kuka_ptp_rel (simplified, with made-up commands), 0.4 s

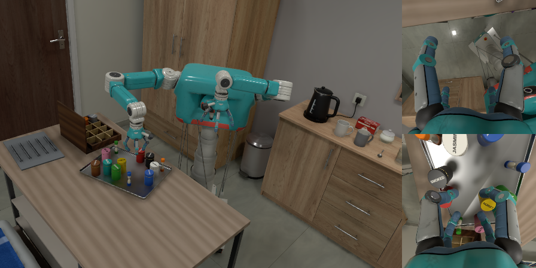R joints 75 70 -69 97 -86 88 -66, 482 -336 130, -1 0 -100, 32 -95 -1, 53, tips 0 -33 123, 33 0 123, 0 33 123, -33 0 123. L joints 113 35 -73 86 -66 97 -12, 418 31 308, 0 0 -100, 0 -100 0, 126, tips 0 73 123, 73 0 123, 0 -73 123, -73 0 123. Torso joints 423. Base. Camera 1819 7 1071, -86 -3 -51, -10 99 12

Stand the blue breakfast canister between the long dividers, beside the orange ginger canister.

R: PTP_REL {A1 4.63, A2 -16.84, A3 -1.72, A4 -18.89, A5 -2.62, A6 1.52, A7 -4.31}
R: GRIP(52.7)
L: PTP_REL {A1 0.03, A2 -0.06, A3 0.00, A4 -0.03, A5 0.01, A6 0.01, A7 0.03}
